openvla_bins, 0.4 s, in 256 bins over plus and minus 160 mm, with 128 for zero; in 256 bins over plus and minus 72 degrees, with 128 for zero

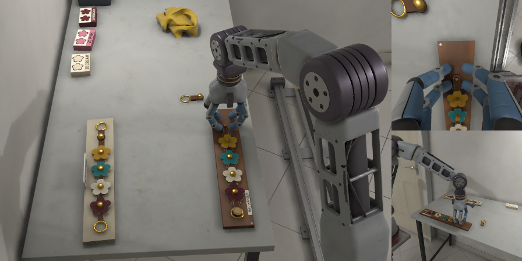R 78 -27 1332, -1 65 76, 100 -4 5, 18, tips 18 -17 146, 18 17 146, -18 17 147, -18 -17 147. Base. Camera 978, 1 -69 -72

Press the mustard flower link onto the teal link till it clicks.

129 146 106 128 129 129 37 128 128 128 128 128 128 128 128 128 128 128 128 128 128 128
